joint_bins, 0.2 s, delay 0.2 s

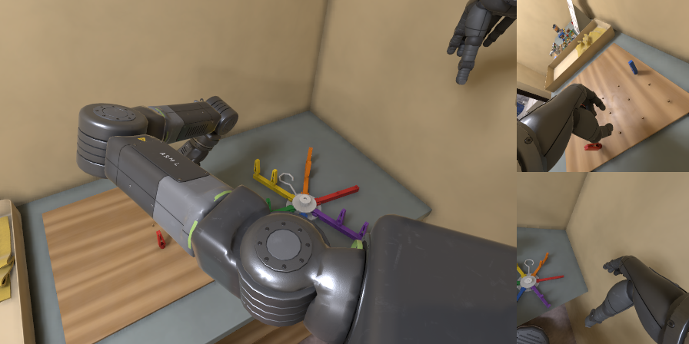R joints 126 9 -82 84 -92 98 -106, 435 46 506, -1 0 -100, 100 0 -1, 96, tips 15 -12 123, 21 106 124, 4 106 125, -13 107 122, -28 104 102. L joints 95 72 -118 87 75 -99 153, 345 567 106, 2 0 -100, 72 -69 2, 17, tips 15 -24 124, 16 -70 125, 6 -43 73, -10 -41 63, -22 -40 58. Torso joints 387. Base. Camera -176 200 741, 69 21 -69, 33 -94 4

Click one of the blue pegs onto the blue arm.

128 128 128 128 128 128 128 255 128 128 128 128 128 128 128 128 128 128 128 128 128 128 128 121 126 129 93 124 148 111 45 128 128 128 128 128 128 128 128 128 128 128 128 128 128 128 128 128 128 128
